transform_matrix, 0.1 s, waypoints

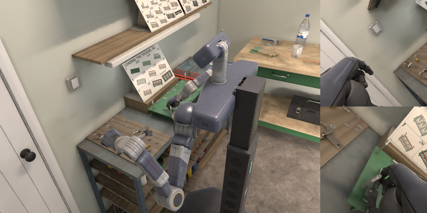R 380 -162 89, 0 0 -100, 100 -2 0, 9, tips 18 30 107, 18 62 108, 6 46 63, -10 43 55, -22 42 51. L 329 430 311, 46 -12 -88, -85 23 -48, 51, tips 15 -2 124, 14 -92 125, 6 -44 74, -10 -40 66, -21 -39 59. Base. Camera -314 937 1038, 49 -66 -57, -83 -55 -7
right matrix: 0.019 1.000 0.002 0.380 1.000 -0.019 -0.002 -0.162 -0.002 0.002 -1.000 0.089; gripper: 0.009; thumb: 0.018 0.030 0.107; index: 0.018 0.062 0.108; middle: 0.006 0.046 0.063; ring: -0.010 0.043 0.055; little: -0.022 0.042 0.051
left matrix: -0.258 -0.848 0.464 0.329 -0.966 0.225 -0.125 0.430 0.001 -0.481 -0.877 0.311; gripper: 0.051; thumb: 0.015 -0.002 0.124; index: 0.014 -0.092 0.125; middle: 0.006 -0.044 0.074; ring: -0.010 -0.040 0.066; little: -0.021 -0.039 0.059
base: 0.000 0.000 0.000

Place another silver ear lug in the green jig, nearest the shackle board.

right matrix: 0.022 1.000 0.003 0.381 1.000 -0.022 -0.002 -0.163 -0.001 0.003 -1.000 0.084; gripper: 0.000; thumb: 0.018 0.036 0.103; index: 0.019 0.054 0.104; middle: 0.006 0.045 0.063; ring: -0.010 0.043 0.056; little: -0.021 0.042 0.051
left matrix: -0.258 -0.847 0.464 0.329 -0.966 0.225 -0.126 0.430 0.002 -0.481 -0.877 0.311; thumb: 0.015 -0.001 0.124
